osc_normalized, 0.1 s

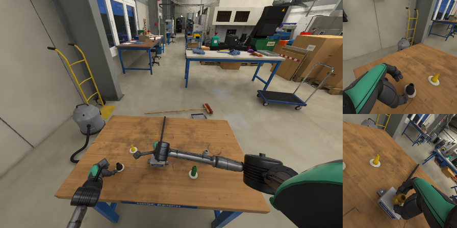R 480 -76 819, 0 1 -100, 99 -10 0, 23, tips 14 28 124, 24 66 125, 6 65 125, -10 41 57, -22 41 51. L 478 167 828, 45 -43 -78, -70 -72 0, 43, tips 15 -18 124, 24 -76 125, 7 -76 125, -10 -40 66, -22 -39 60. Camera 99 -28 1417, 75 -25 -61, -30 -95 1

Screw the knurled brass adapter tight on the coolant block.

[0.000, 0.000, 0.000, 0.002, 0.001, -0.322, 0.84, 0.000, 0.000, 0.000, 0.000, 0.000, 0.000, 0.000, 0.000, 0.000, -0.006, 0.006, -0.005, 0.000, 0.000, 0.000, 0.000, 0.000, 0.000, 0.000, 0.000, 0.000, 0.10, 0.000, 0.000, 0.000, 0.000, 0.000, 0.000, 0.000, 0.000, 0.000, 0.000, 0.000, 0.000, 0.000, 0.000, 0.000]
